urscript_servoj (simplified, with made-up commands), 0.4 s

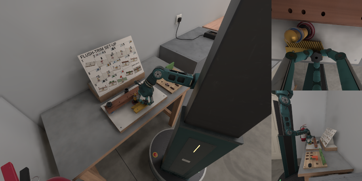R joints -92 -4 100 23 -63 143, 29 331 45, 0 0 -100, 57 -82 0, 25, tips 0 -21 152, 17 10 152, -19 11 152. Torso joints 828. Base. Camera -474 179 709, 63 28 -72, 36 -93 -5
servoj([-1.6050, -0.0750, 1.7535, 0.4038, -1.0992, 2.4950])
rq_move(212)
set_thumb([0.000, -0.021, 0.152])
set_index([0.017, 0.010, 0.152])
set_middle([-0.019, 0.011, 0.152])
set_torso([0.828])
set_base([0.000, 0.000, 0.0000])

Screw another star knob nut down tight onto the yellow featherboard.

servoj([-1.6152, -0.0798, 1.7599, 0.3823, -1.0806, 2.5335])
rq_move(235)
set_thumb([0.000, -0.018, 0.150])
set_index([0.013, 0.007, 0.150])
set_middle([-0.014, 0.008, 0.150])
set_base([0.000, 0.000, 0.0002])
